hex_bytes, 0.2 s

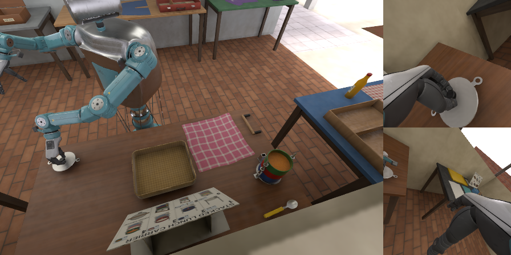R -947 588 740, 0 100 0, -48 0 -88, 96, tips 15 -12 123, 21 106 124, 4 106 125. L -672 817 422, 0 100 0, -18 0 98, 17, tips 15 -28 125, 21 -62 126, 4 -57 125. Base. Camera 1664, 1 79 62, 100 -1 0

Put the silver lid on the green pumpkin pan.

8008008008008008000008008008008008008008008008008097FA62D800800800FAA7F67EE7F880480C7FA800800800800800800
